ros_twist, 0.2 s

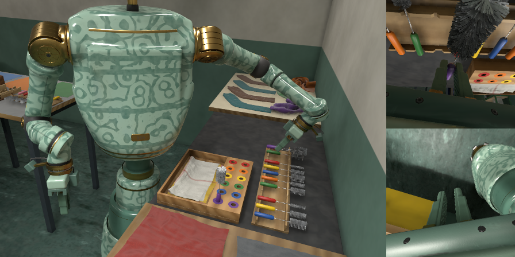R 247 -237 46, 13 -2 -99, -99 9 -13, 15. L 104 557 89, -26 -44 -86, 75 -66 11, 13. Base. Camera 987 -77 646, -86 26 -43, 27 96 5

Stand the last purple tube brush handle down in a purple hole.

right_twist: {linear: {x: 0.000, y: 0.000, z: 0.000}, angular: {x: 0.00, y: 0.00, z: 0.00}}
right_gripper: {position: 0.015}
left_twist: {linear: {x: 0.057, y: -0.052, z: 0.035}, angular: {x: 0.01, y: -0.45, z: -0.31}}
left_gripper: {position: 0.009}
cmd_vel: {linear: {x: 0.000, y: 0.000}, angular: {z: 0.00}}
